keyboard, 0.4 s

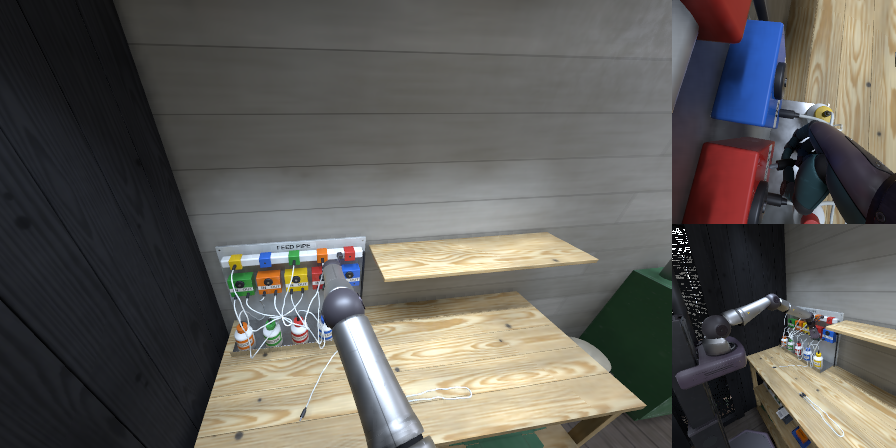R -37 779 788, -55 70 46, 77 64 -4, 0, tips 9 36 105, 19 55 107, 7 45 62, -10 44 56, -22 42 50. Base. Camera 1011, 0 47 88, 100 0 0

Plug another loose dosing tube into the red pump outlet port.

> d1 r1 s11 thumb 0 -7 6 index -2 7 7 middle 0 0 -1 ring 0 0 -1
